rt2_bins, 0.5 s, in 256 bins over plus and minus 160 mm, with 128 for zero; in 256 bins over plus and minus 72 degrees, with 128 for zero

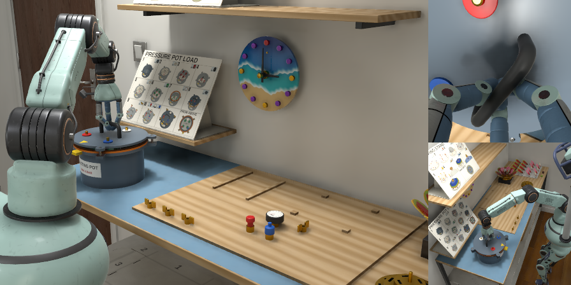R 477 421 185, -2 -9 -100, 100 1 -2, 0, tips 0 -8 145, 5 1 145, -4 2 146. Base. Camera -560 -1015 658, 70 65 -29, 68 -74 0

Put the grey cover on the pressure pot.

0 128 127 120 128 128 128 157 128 128 128 128 128 128 128 128 128 128 128 128
